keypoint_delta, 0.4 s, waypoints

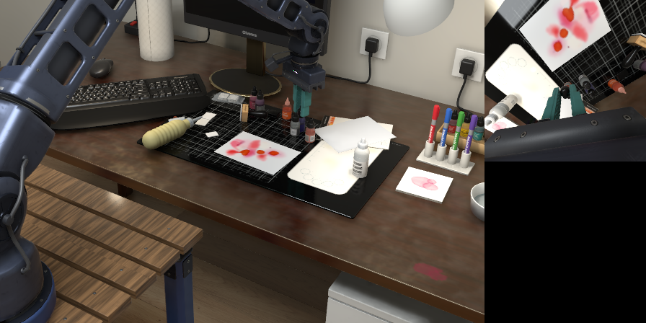R 153 799 1499, 0 100 0, -54 0 84, 18. Camera 1658, 0 54 84, 100 -1 0

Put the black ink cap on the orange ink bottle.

R490500580500500532500500468
